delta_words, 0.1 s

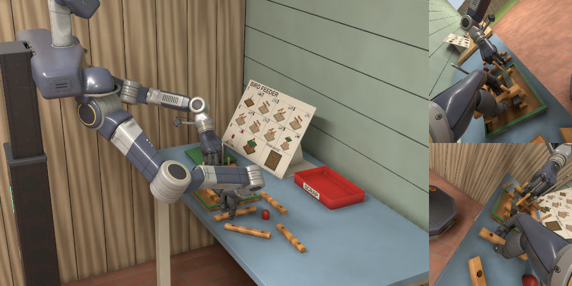R 57 1004 1704, -4 99 10, -40 -11 91, 16, tips 15 30 125, 24 61 126, 7 62 125, -10 43 56, -22 41 51. L -7 937 1903, 4 100 -9, -41 10 91, 17, tips 15 -29 124, 24 -61 125, 6 -61 125, -10 -40 61, -21 -39 56. Base. Camera 1021, 0 40 92, 100 -1 0

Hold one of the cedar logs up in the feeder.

R down 1 close 15t504523493i497485495m499490495r500500500l501499501 L right 0 close 15t502481493i498509497m499511495r500500498l500500498 B500500500
